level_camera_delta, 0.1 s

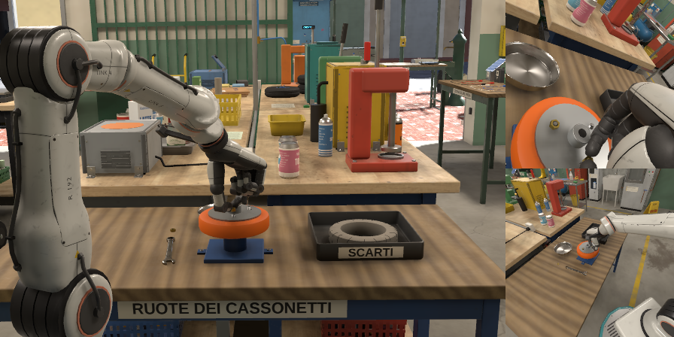R -52 404 1320, 2 100 3, 60 -4 80, 0, tips 24 52 154, 26 80 156, 9 63 92, -14 59 82, -31 58 74. Base. Camera 523, 0 22 97, 100 2 0

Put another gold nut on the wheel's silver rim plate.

R500504500500500499500t501504498i501496498m500500500r500500500l501499501 B500500500
